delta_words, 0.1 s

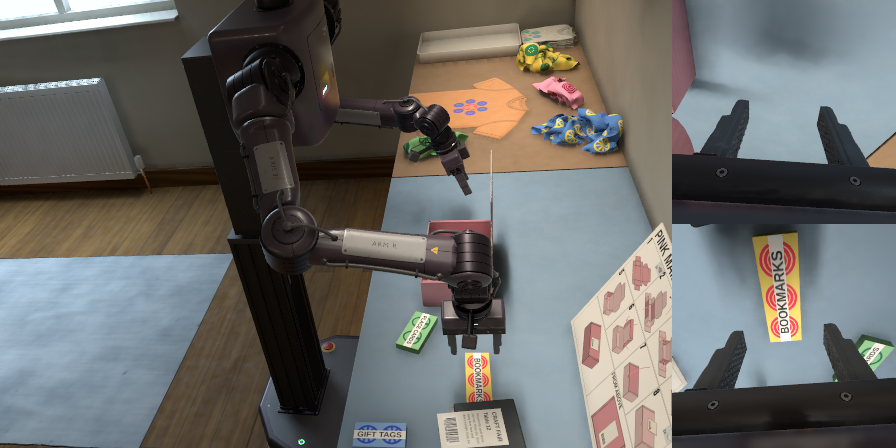R 124 901 854, 3 98 17, -99 1 14, 68. L 207 908 1453, 35 94 -2, 5 1 100, 60. Base. Camera 1022, -9 56 82, 99 16 0

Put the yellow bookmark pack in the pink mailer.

R right 1 down 1 near 2 tipaway 0 L right 1 near 2 tipaway 0 B500501500
